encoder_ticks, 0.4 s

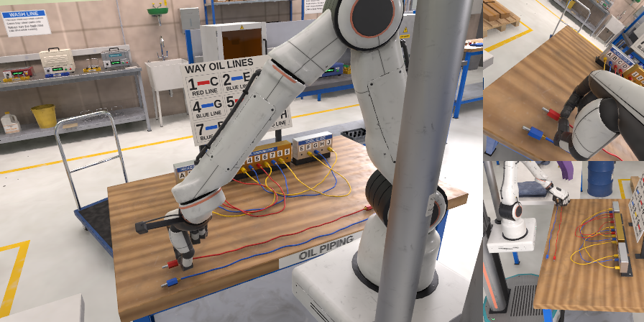R joints -63 12 130 -73 45 108, 374 378 21, 0 5 -100, 100 -9 0, 0, tips 25 57 154, 26 77 156, 9 63 91, -15 60 81, -31 59 74. Torso joints 530. Base. Camera -306 532 590, 82 -41 -41, -47 -88 -6
1326,2184,3522,1215,2557,3277,0,25,57,154,26,77,156,9,63,91,-15,60,81,-31,59,74,530,0,0,2048

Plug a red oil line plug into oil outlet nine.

1326,2162,3517,1241,2573,3233,0,25,60,153,27,74,154,9,64,91,-15,60,81,-31,59,73,530,0,0,2048
